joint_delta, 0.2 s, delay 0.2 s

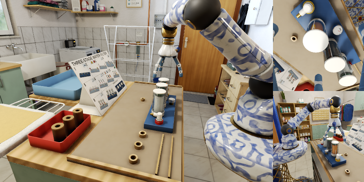R joints -26 52 -91 102 52 83 169, 430 -225 198, 0 -1 -100, -44 90 -1, 142, tips 0 -82 146, 71 41 147, -71 41 147. Torso joints 558. Base. Camera 349 614 422, 26 -89 -37, -96 -28 2

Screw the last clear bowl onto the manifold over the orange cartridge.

R380396386511379553367500i500500500m501500500 B500500500
